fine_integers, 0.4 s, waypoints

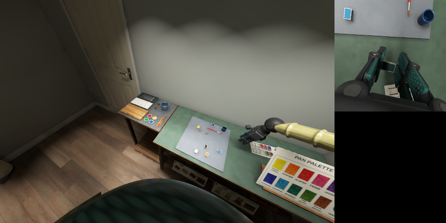R 758 -321 105, 9 27 -96, 94 -35 -1, 29. Camera 127 30 824, 67 27 -69, 38 -93 0
75766,-32088,10502,-24240,-16781,-3479,2901

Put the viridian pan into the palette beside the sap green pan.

76645,-44562,8863,-20973,-20346,-3011,2326
